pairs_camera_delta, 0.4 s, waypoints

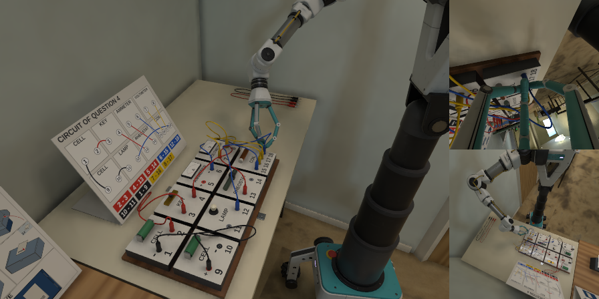R 129 -13 1077, 2 99 -14, 56 -13 -82, 13, tips 0 1 196, 13 10 196, 19 -10 178. Base. Camera 711, 0 -80 -60

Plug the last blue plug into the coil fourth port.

position x=+3 y=-2 z=-2 rotation rx=+0.5 ry=+0.2 rz=-0.3 grip=+1 thumb thumb_x=+0 thumb_y=-17 thumb_z=+6 index index_x=-10 index_y=-10 index_z=-4 middle middle_x=-1 middle_y=-1 middle_z=+0 | base forward=+0 left=+0 turn_left=+0.0
